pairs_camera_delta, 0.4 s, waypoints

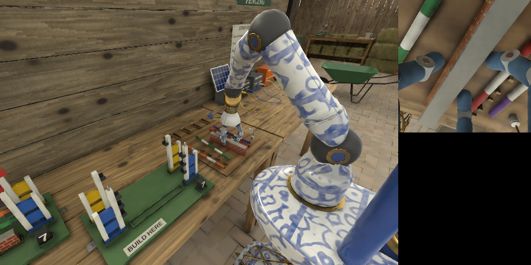R 140 32 909, 0 85 53, 66 -40 64, 49, tips 0 -33 147, 29 16 146, -28 16 147. Base. Camera 1407, 0 -85 -53

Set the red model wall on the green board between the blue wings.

position x=+0 y=+8 z=+5 rotation rx=+0.1 ry=-0.1 rz=+0.1 grip=-1 thumb thumb_x=+0 thumb_y=+1 thumb_z=+1 index index_x=-1 index_y=+0 index_z=+0 middle middle_x=+1 middle_y=-1 middle_z=+0 | base forward=+0 left=+0 turn_left=+0.0
